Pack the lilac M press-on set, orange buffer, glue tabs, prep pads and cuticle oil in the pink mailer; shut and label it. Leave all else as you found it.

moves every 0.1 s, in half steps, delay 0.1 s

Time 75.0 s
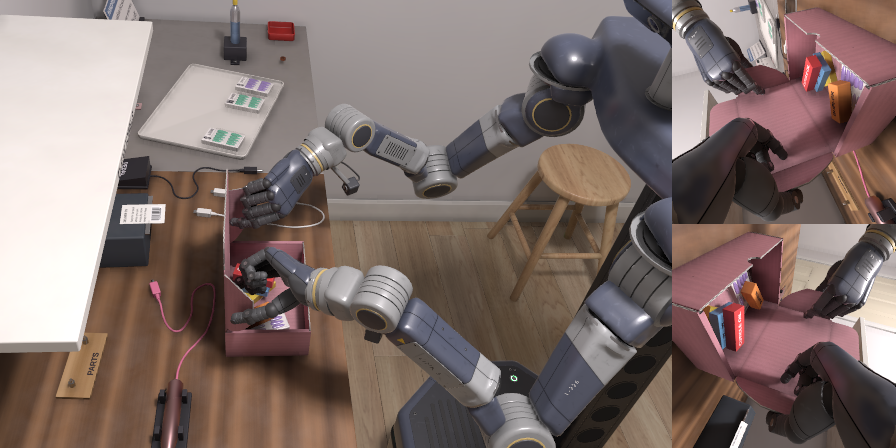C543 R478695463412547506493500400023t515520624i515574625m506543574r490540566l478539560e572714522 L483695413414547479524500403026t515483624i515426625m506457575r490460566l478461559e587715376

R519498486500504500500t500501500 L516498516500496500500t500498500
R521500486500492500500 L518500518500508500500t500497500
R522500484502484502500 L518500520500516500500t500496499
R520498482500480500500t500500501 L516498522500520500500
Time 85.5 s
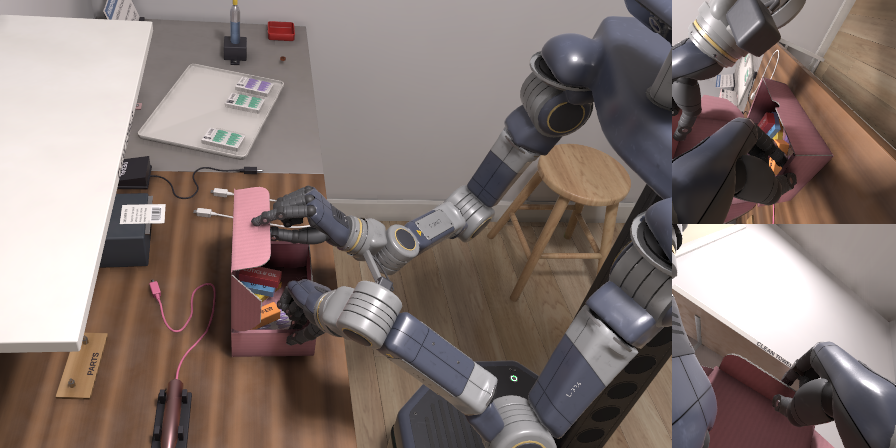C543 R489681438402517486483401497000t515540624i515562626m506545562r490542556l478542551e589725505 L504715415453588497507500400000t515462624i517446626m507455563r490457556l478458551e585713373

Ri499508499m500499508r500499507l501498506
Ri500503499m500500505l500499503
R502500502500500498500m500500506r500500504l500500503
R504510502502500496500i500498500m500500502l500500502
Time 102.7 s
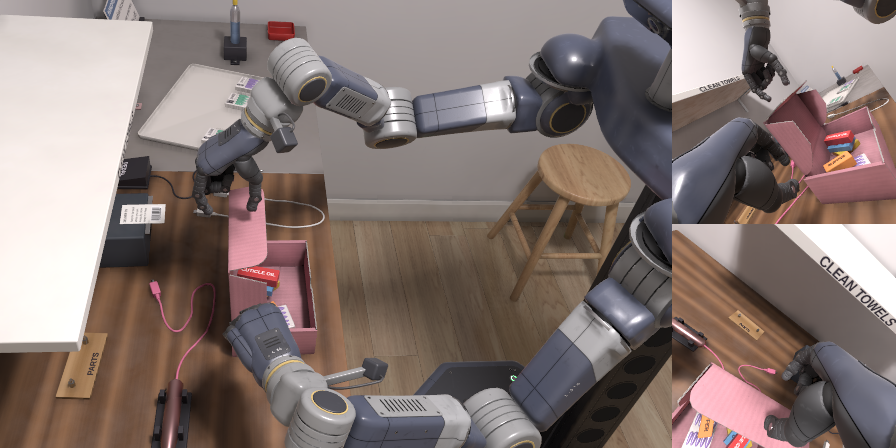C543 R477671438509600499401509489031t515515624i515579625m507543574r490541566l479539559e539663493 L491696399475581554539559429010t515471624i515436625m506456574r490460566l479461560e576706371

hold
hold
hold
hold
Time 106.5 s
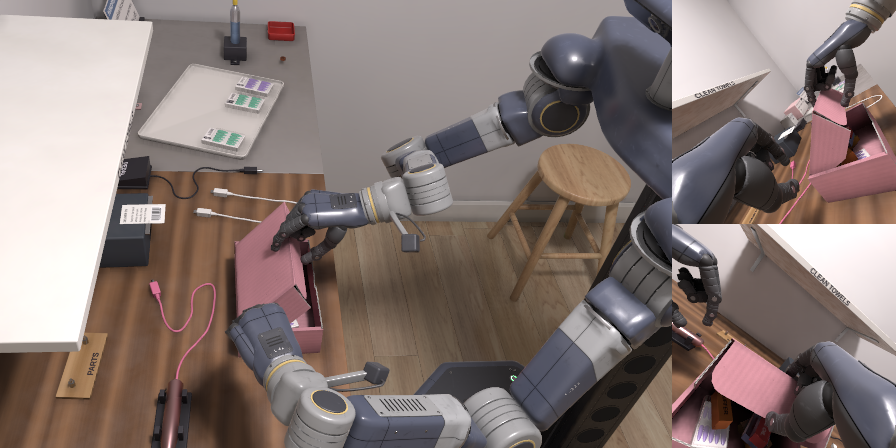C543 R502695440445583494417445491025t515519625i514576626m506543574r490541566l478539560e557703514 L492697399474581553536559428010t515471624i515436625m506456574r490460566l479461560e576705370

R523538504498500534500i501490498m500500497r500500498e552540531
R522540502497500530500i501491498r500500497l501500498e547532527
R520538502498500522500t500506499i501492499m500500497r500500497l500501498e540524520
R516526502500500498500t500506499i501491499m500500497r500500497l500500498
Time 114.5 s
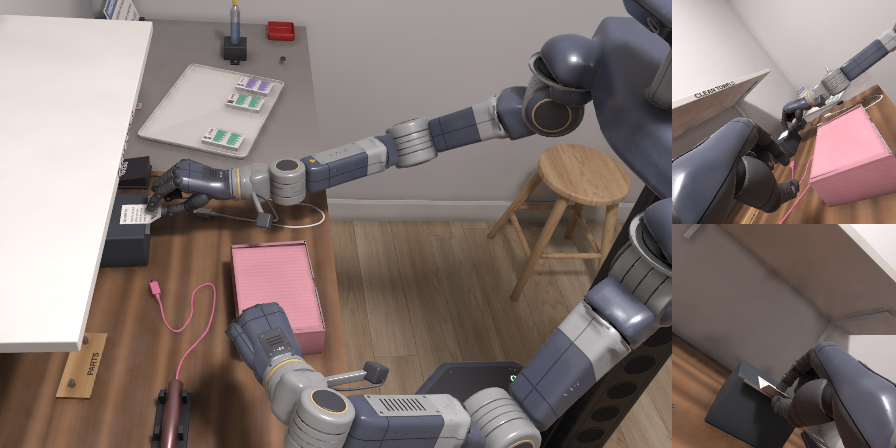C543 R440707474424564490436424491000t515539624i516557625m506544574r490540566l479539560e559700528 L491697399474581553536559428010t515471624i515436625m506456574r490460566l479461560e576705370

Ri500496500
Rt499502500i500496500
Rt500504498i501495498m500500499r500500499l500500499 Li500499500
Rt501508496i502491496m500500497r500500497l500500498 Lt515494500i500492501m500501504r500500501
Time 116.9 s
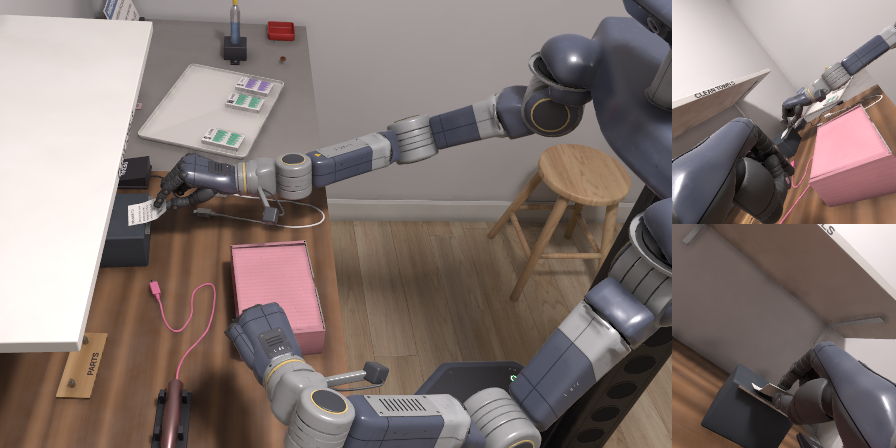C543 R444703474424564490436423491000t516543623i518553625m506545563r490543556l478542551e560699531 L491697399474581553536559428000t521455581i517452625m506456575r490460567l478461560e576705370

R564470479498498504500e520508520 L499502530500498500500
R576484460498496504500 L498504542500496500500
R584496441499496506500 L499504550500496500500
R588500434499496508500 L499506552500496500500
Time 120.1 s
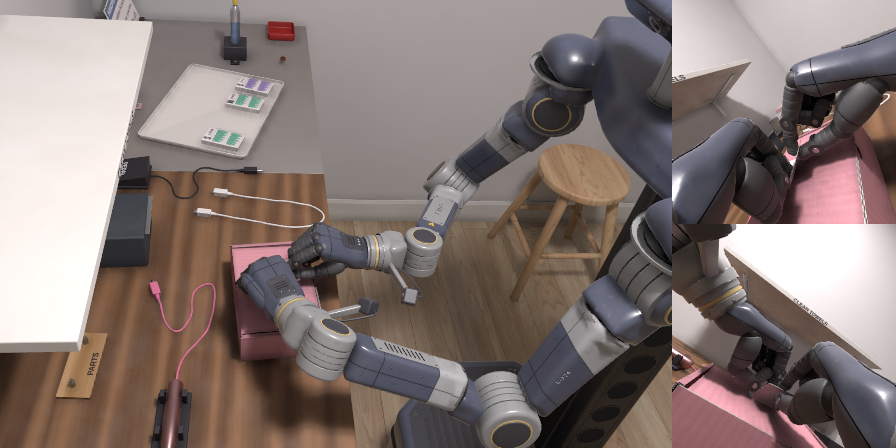C543 R499707438417553484448415491000t516542624i517554625m506545563r490543556l478542551e583720521 L490711435469580551541559431000t521455580i517451625m506456575r490460567l478461560e584716385

Rt500497500i500504500 Li500502499
Rt500496500i500505500
Rt500491500i499507500m500499505r500500503l500498504 Li500503499
Rt500490500m500499504r500499504l500499503
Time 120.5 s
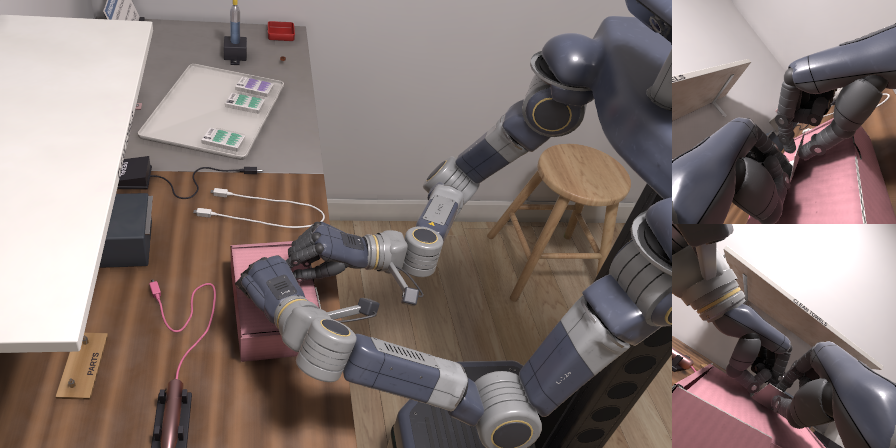C543 R499706438417553484448415491000t515538624i517557625m506545563r490543556l478542551e583720521 L490712435469580551541559431000t521455580i517451625m506456575r490460567l478461560e584716385

Rt500491500i498504500m500499508r500498507l501498506 Li500501500
Rt500494500r500499504l501500503 Li500503499
Rt500496500m500501504r500501503l500500503
Rt500498500m500500502r500500502l500500502
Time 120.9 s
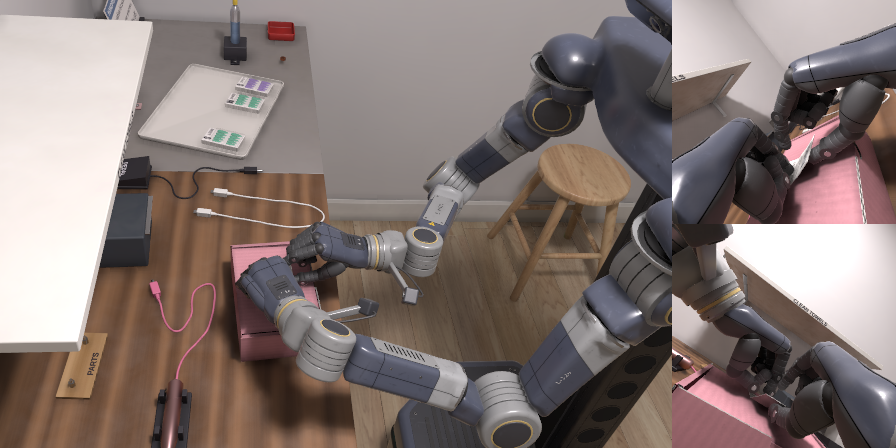C543 R499706438417553484448415490010t515528624i516563625m506543570r490541562l478540556e583720521 L490712435470580551541559431000t521455580i517451625m506456575r490460567l478461560e584716385

R500498502t500500501m500500502r500500502 Li500504499
Rt500501500
Rt500502500m500500502r500499501l501500501
R500500502t500503500r500499501
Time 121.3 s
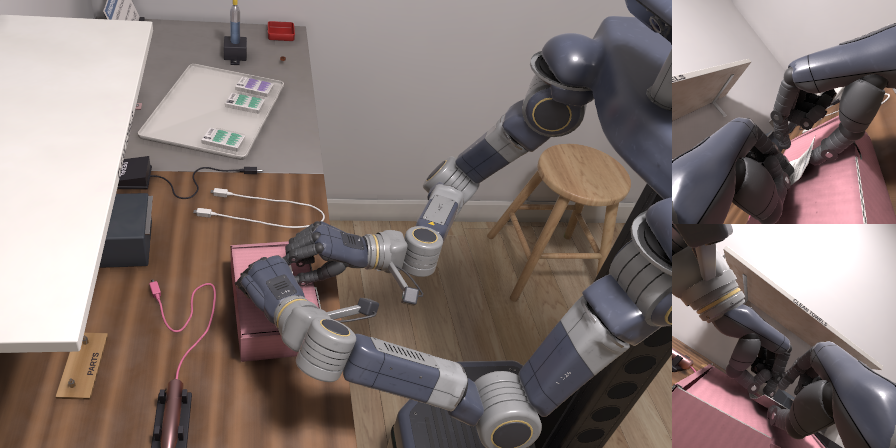C543 R499706438417553484448415490012t515526625i515563625m506543573r490541564l478540558e583720521 L490712435469580551541559431000t521455580i517451625m506456575r490460567l478461560e584716385

hold
Rt499503500r500500501
Rr500500501l500499501 Li501504498
R502500502 Li501505498
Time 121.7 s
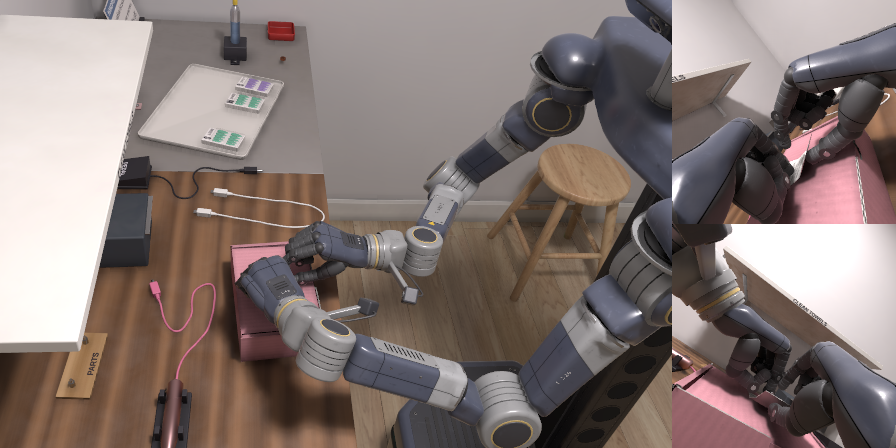C543 R499706439417553484448415491009t516529625i515563625m507543574r490540565l479540559e583720521 L490712435469580551541560431000t521455580i517451625m506456575r490460567l478461560e584716385

R508500503
R512498503502500498500 Li501507498
R515496504
R519496504500500498500t498502499
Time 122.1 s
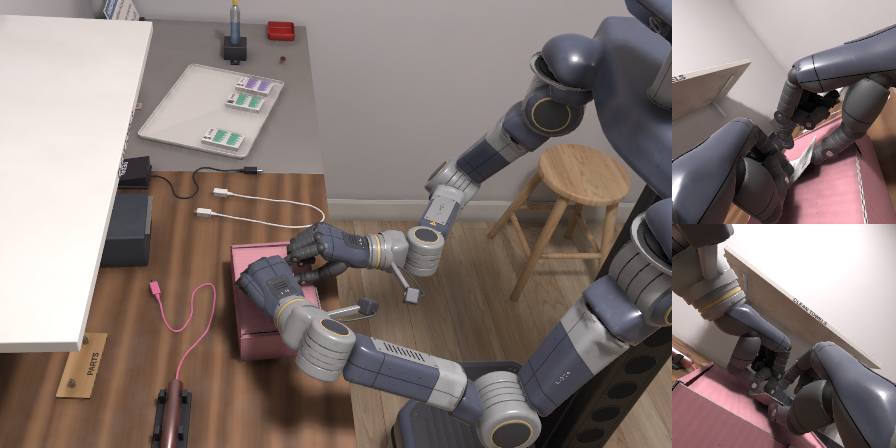C543 R500707439417554485447416490009t516530625i515563625m507543574r490540566l479539560e584720522 L490712435470580551541560431000t521455580i517452625m506456575r490460567l478461560e584716385

R520494502 Li501504498
R520496502500500498500
R518496502 Li500503499
R523496504502500498500t501500500 Li500502499
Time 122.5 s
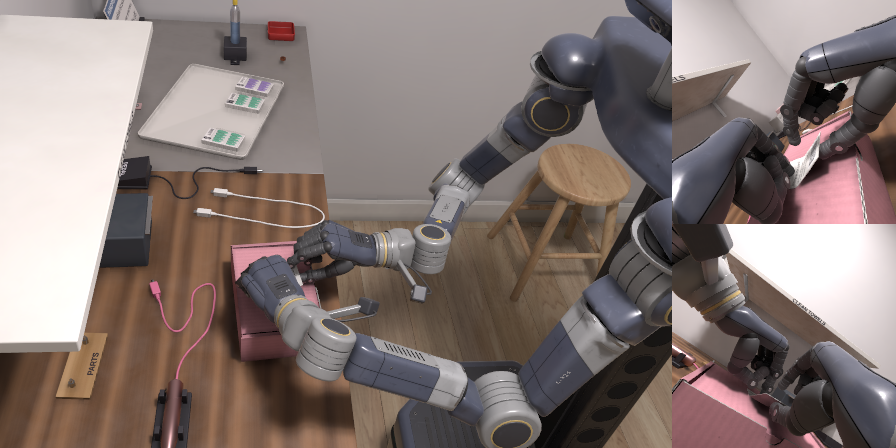C543 R503706439418554485446416490008t514530624i515563625m507543574r490540566l479539560e586721522 L490711435470580551541560431000t521455580i518453624m506456575r490460567l478461560e584716385

R529498505
R539490508500500498500e523506508 Li500503498
R551478511500500496500e523506508 Li500502499
R556470512501500494500
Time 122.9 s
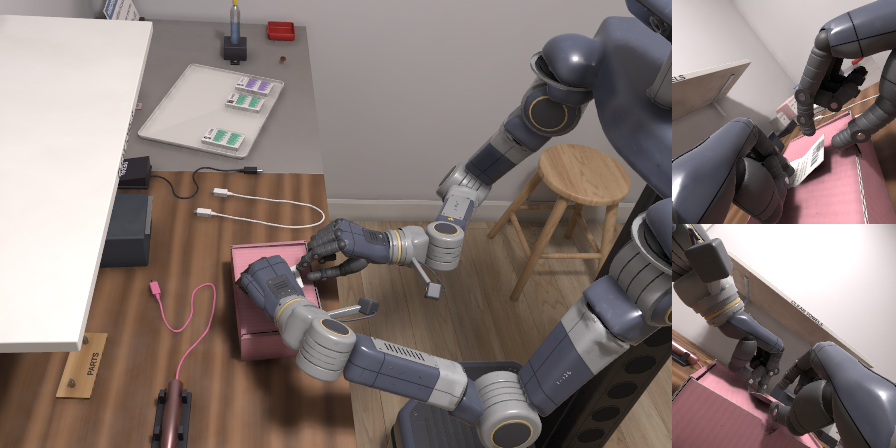C543 R510705440418556485445417490007t515531624i515563625m507543574r490540566l479539560e591723522 L490711435470580551541560431000t521456580i517453624m506456575r490460567l478461560e584716385

R551472511
R535480508500500498500t500499500
R515492504500500498500
R504498500
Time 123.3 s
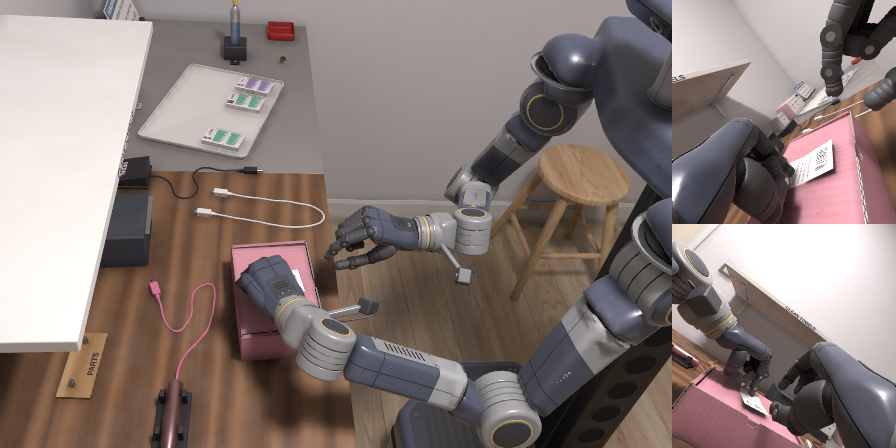C543 R520699443420558485443419489007t515531624i515563625m507543574r490540566l479539560e595724523 L490711435469580551541559431000t521456580i517454624m506456575r490460567l478461560e584716385

hold
Li500501500
hold
R500500504t500495500i500505500 L502508500
R502492520t500487500i500514500 L502496500
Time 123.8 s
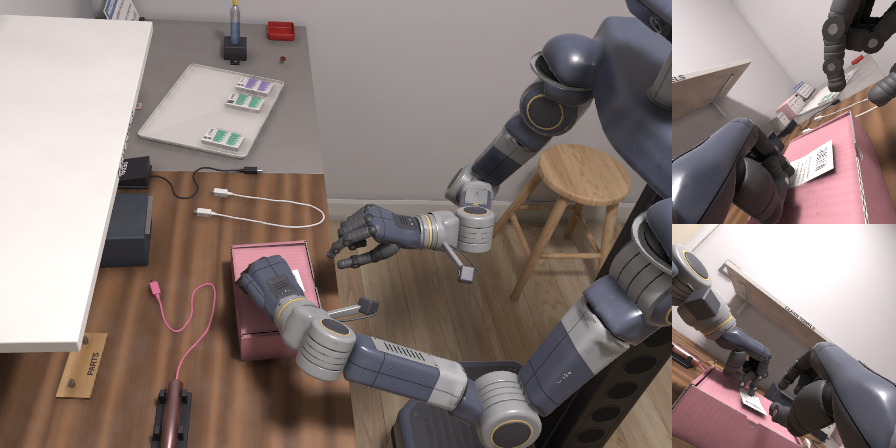C543 R521699443420559485442419489008t515530624i515563625m507543574r490540566l479539560e595724523 L490711435469580551541559431000t521456580i517453624m506456575r490460567l478461560e584716385

R502484538t501485500i500515500 L500480500
R503478552t500489500 L502476496
R507474562 L505484489i500499500
R509474565 L504496485i500498501
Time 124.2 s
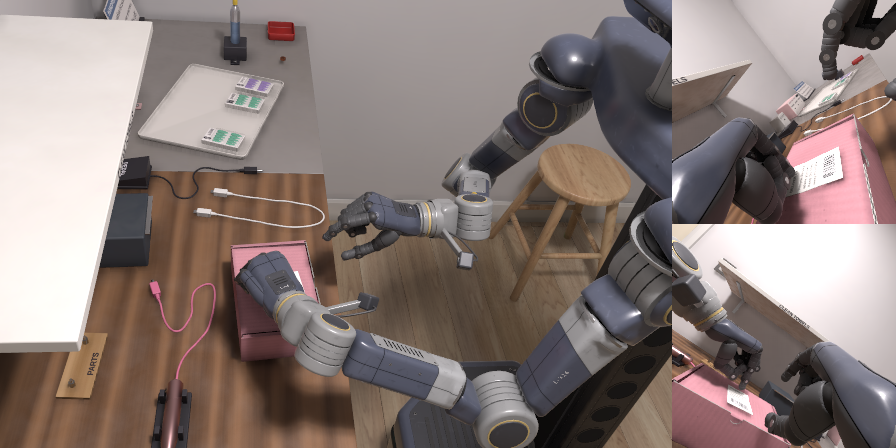C543 R521696450420559485442419489029t515516624i515578625m506543574r490540566l479539560e594721531 L490709435470581550542559431000t521456580i518454624m506456575r490460567l478461560e583716385

R509476563 L504504485i500498501
R506476560 L503516492
R504478554 L502522496
R505482544 L500516500
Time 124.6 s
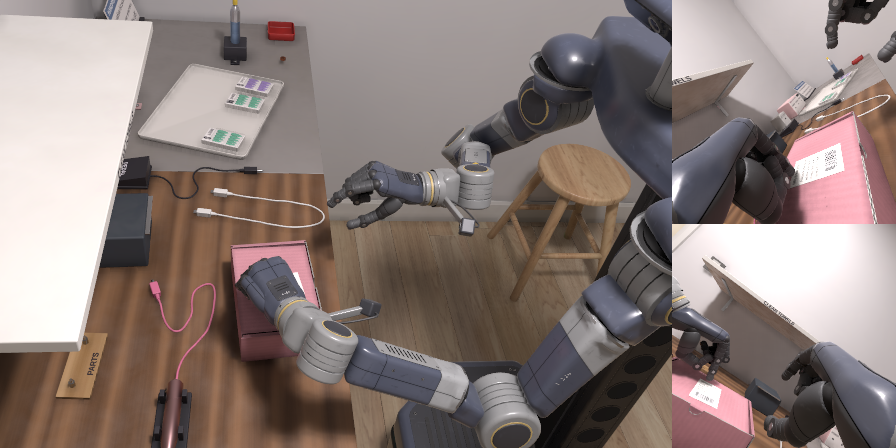C543 R522691464420559485442419489032t515514624i515579625m506543574r490540566l479539560e595713546 L491710432470581551542559431000t521456580i518453624m506456575r490460567l478461560e584716384

R505486532 L502508500
R502492518 L502506500
L500504500
R500500500 L500492500
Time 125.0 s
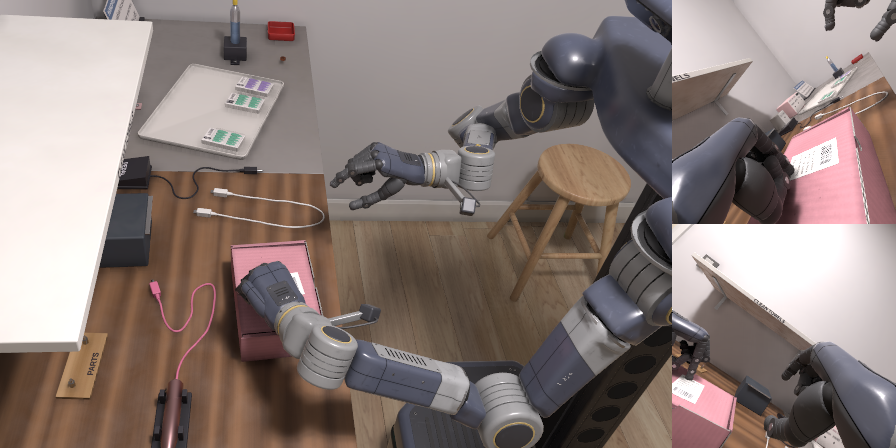C543 R523688471421559485442419489032t515514624i515579625m506543574r490540566l479539560e598708553 L491711432470581551541559431000t521456580i517451625m506456575r490460567l478461560e584716384

L500480504i499501500
L499478514
L499484524
L497496528i500499500
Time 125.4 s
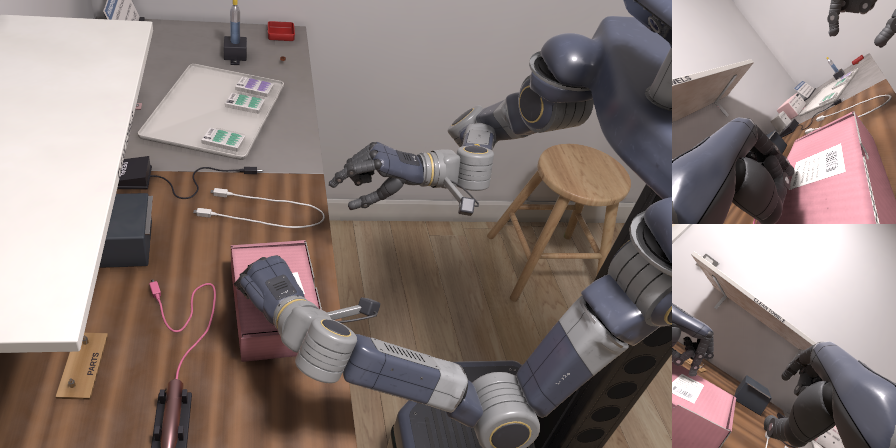C543 R523688471421559485442419489032t515514624i515579625m506543574r490540566l479539560e598708553 L490709433470581550542559431000t521456580i517453624m506456575r490460567l478461560e583716384

L497506526
L498516516
L501522506
L502516500i500498501
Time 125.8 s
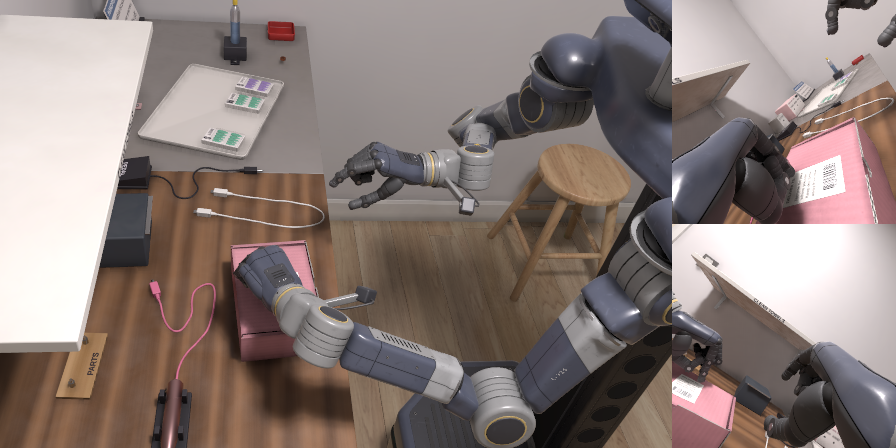C543 R523688471421559485442419489032t515514624i515579625m506543574r490540566l479539560e598708553 L489709438470581550542559430000t521456580i518454624m506456575r490460567l478461560e582716386

L502508498
Li499498501
L502504500
L502492500
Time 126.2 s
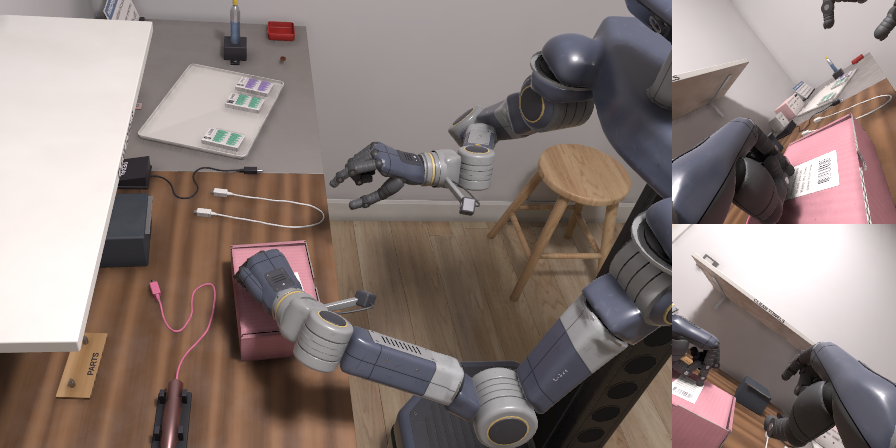C543 R523688471421559485442419489032t515514624i515579625m506543574r490540566l479539560e598708553 L489711438470581551541559431000t521456580i517452625m506456575r490460567l478461560e583716386

L504480502
L521478504
L539486506i500501500
L547498507
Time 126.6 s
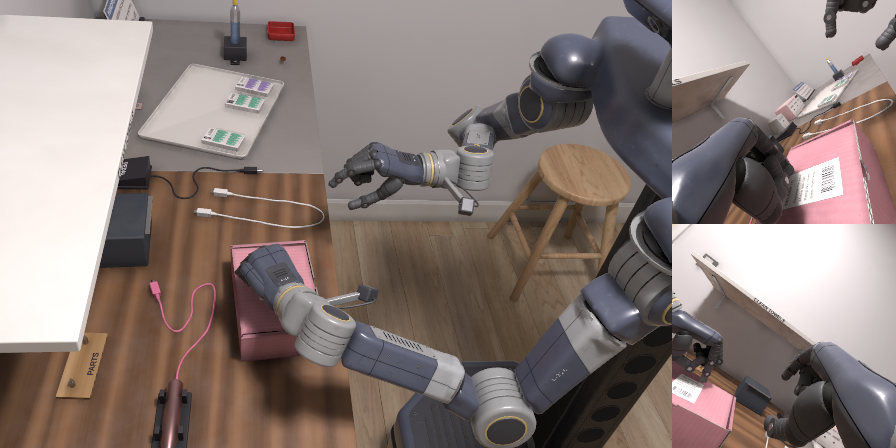C543 R523688471421559485442419489032t515514624i515579625m506543574r490540566l479539560e598708553 L491709439470581550542559431000t521456580i517451625m506456575r490460567l478461560e583716386

L543508508
L527518505
L510522501
L502516500
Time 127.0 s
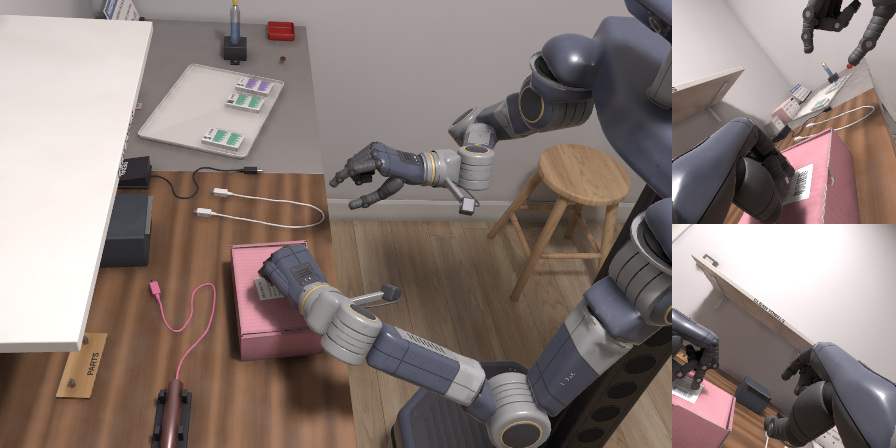C543 R523688471421559485442419489032t515514624i515579625m506543574r490540566l479539560e598708553 L499710440470581550542559431000t521456580i517453624m506456575r490460567l478461560e590720387

hold
L500506500i500499500
L500504500
L500492500
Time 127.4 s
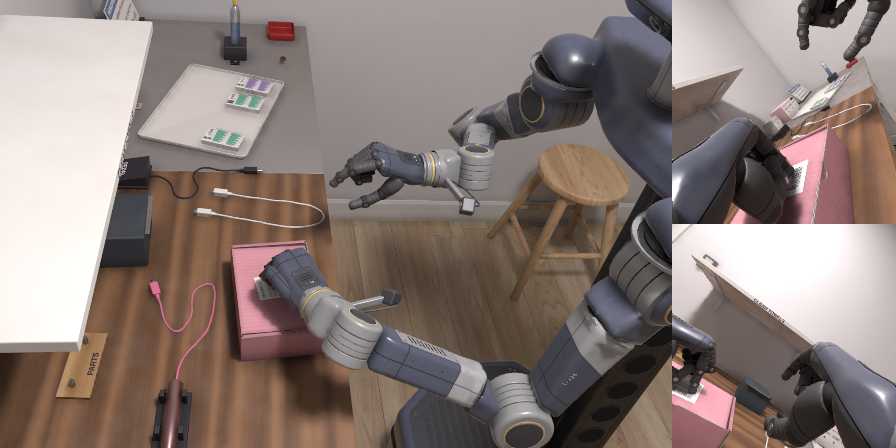C543 R523688471421559485442419489032t515514624i515579625m506543574r490540566l479539560e598708553 L499712440470581551541559431000t521456580i517453624m506456575r490460567l478461560e591721388

L502482498i500498501
L505480487
L505484475i500498501
L507494471
